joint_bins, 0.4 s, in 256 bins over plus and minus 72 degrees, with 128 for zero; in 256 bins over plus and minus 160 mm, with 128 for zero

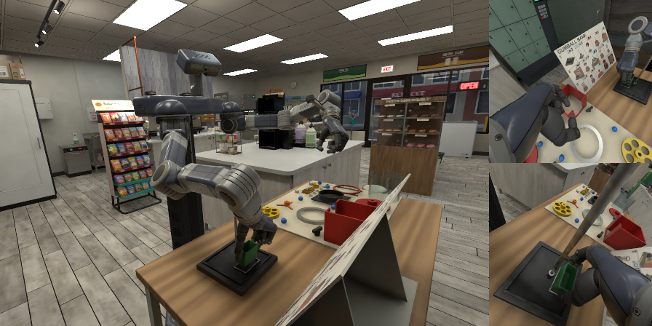R joints 45 69 -44 37 73 -111 -90, 510 -400 969, -21 -5 -98, 15 99 -8, 51, tips 15 10 125, 23 77 125, 6 77 125, -10 42 56, -22 42 51. L joints 10 94 -72 43 105 -71 0, 626 -42 1160, -29 -30 -91, -76 65 3, 13, tips 17 -27 106, 18 -67 107, 6 -44 74, -10 -40 66, -21 -39 60. Torso joints 632. Base. Camera 769 -852 1314, -49 84 -22, 87 49 -4

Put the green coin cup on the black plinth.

128 126 128 128 127 130 126 98 128 128 128 128 128 128 128 128 128 128 128 128 128 128 128 128 128 128 128 128 128 128 35 128 128 128 128 128 128 128 128 128 128 128 128 128 128 128 128 128 128 128
